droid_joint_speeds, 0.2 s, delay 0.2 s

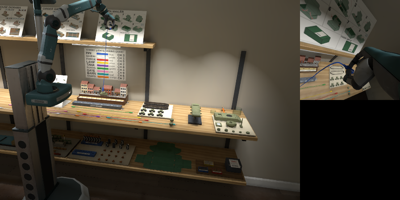R joints -52 7 64 69 0, 372 420 703, 3 4 -100, 62 78 5, 1, tips 18 35 106, 19 56 108, 6 45 62. Torso joints 787. Base. Camera 948 -1369 822, -13 93 -35, 99 15 4

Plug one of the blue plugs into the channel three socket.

[0.00, 0.00, 0.00, 0.00, 0.00, 1.00, 0.000, 0.000, 0.000, 0.000, 0.000, 0.000, 0.000, 0.000, 0.000, 0.000, 0.000, 0.000, 0.00]
